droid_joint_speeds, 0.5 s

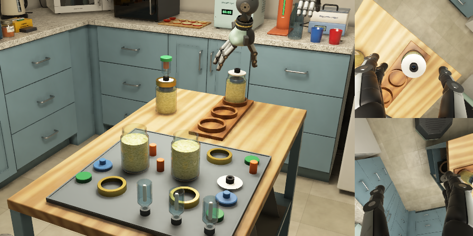R joints -36 135 38 111 -69 29 55, 492 -323 333, 0 0 -100, 0 100 0, 126, tips 0 -75 145, 23 74 147, 0 74 147, -23 74 147. L joints 104 17 -121 88 -51 8 -151, 615 43 172, 18 -17 -97, -70 -72 0, 115, tips 0 67 148, 23 -80 145, 0 -66 149, -23 -77 145. Torso joints 840. Base. Camera -106 1401 615, 54 -74 -40, -80 -60 1

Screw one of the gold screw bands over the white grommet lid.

[0.00, 0.00, 0.00, 0.00, 0.00, 0.00, 0.00, 0.00, 0.000, 0.000, 0.000, 0.000, 0.000, 0.000, 0.000, 0.000, 0.000, 0.000, 0.000, 0.000, 0.02, 0.02, 0.01, 0.03, -0.03, 0.00, 0.05, 0.03, 0.000, -0.006, -0.002, 0.000, 0.011, 0.000, 0.000, 0.011, -0.002, 0.000, 0.012, 0.001, 0.000, 0.000, 0.000, 0.000]
